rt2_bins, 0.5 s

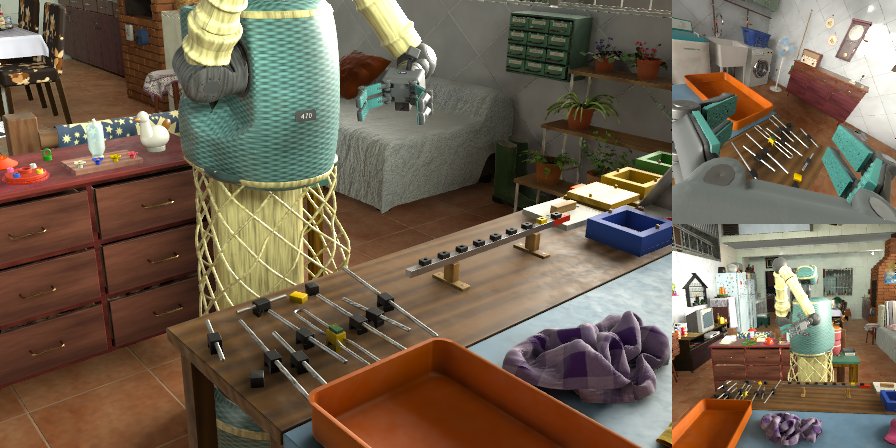R 665 -58 377, 63 -73 -27, -76 -65 -2, 112. Base. Camera 1850 -865 706, -80 47 -37, 50 87 0

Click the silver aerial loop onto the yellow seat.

0 160 101 92 153 169 175 0 128 128 128
